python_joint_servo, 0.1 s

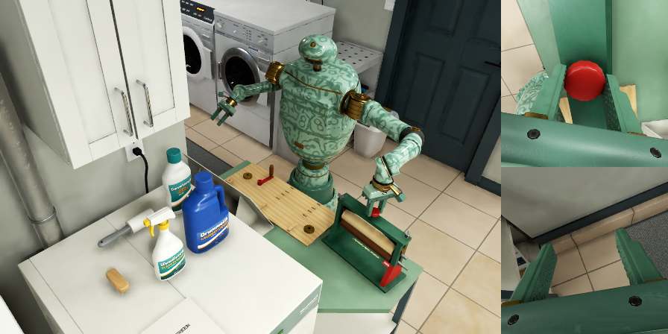R joints -51 19 50 127 -129 46 -29, 240 -531 875, 74 -16 -65, -21 -98 1, 62. L joints 108 76 -91 73 -133 124 17, 450 580 1065, 0 -1 -100, 89 -45 0, 38. Torso joints 328. Base. Camera 1542 1003 2098, -57 -55 -61, -70 71 1
right.servo_j([-0.896, 0.330, 0.877, 2.209, -2.257, 0.799, -0.511])
right.gripper.move(0.062)
left.servo_j([1.885, 1.323, -1.592, 1.272, -2.323, 2.164, 0.302])
left.gripper.move(0.038)
torso.move(0.328)
base.move(0.000, 0.000, 0.000)

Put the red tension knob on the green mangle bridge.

right.servo_j([-0.896, 0.330, 0.877, 2.210, -2.258, 0.799, -0.510])
left.servo_j([1.909, 1.325, -1.625, 1.272, -2.301, 2.146, -0.165])
left.gripper.move(0.028)
